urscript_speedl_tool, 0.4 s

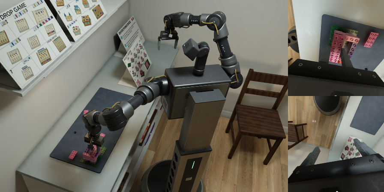R 225 968 1648, 0 100 0, -97 0 -22, 110. L -220 1367 1043, 0 100 0, -95 0 33, 31. Base. Camera 2266, 4 66 75, 100 -6 0

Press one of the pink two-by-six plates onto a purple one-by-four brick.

speedl(in_tool([0.000, 0.000, 0.000, 0.00, 0.00, 0.00]), a=5) # right
rq_move(0) # right
speedl(in_tool([0.001, 0.000, 0.008, 0.00, 0.00, 0.00]), a=5) # left
rq_move(253) # left
set_base([0.000, 0.000, 0.000])
